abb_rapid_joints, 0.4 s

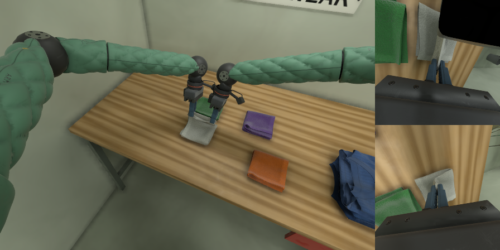R joints 90 39 -111 102 107 -67 -10, 702 -116 891, -29 21 -93, -86 38 35, 4. L joints 88 19 -108 86 105 -84 -50, 745 -24 891, -34 8 -94, -85 41 35, 8. Torso joints 735. Base. Head 0 48. Camera 145 -2 1491, 66 0 -75, 0 -100 0
T_ROB_R: MoveAbsJ [90.3,39.4,-111.3,102.2,107.2,-67.1,-9.7], vmax, fine, tool0;
T_ROB_R: g_MoveTo 4.4;
T_ROB_L: MoveAbsJ [87.8,19.0,-107.7,86.5,105.2,-83.8,-50.4], vmax, fine, tool0;
T_ROB_L: g_MoveTo 7.5;
Set_torso [735.1];
Set_base [0.0,0.0,0.0];
Set_head [-0.1,48.1];

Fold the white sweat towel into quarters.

T_ROB_R: MoveAbsJ [85.4,37.7,-110.1,92.4,115.7,-70.3,-20.0], vmax, fine, tool0;
T_ROB_R: g_MoveTo 0.0;
T_ROB_L: MoveAbsJ [84.2,12.9,-108.8,73.7,109.3,-90.0,-56.9], vmax, fine, tool0;
Set_base [0.1,-0.1,0.0];
